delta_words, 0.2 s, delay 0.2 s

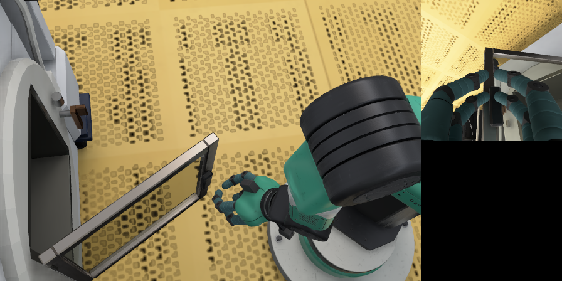R 102 888 258, -43 84 34, -64 -1 -77, 6, tips 18 -11 146, 18 11 146, -18 11 146, -18 -11 146. Camera 1477, 7 92 39, 100 -7 0

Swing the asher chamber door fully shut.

R left 5 near 3 tipaway 1 ccw 3 tipright 1 open 1t500500500i500500500m500500500r500500500
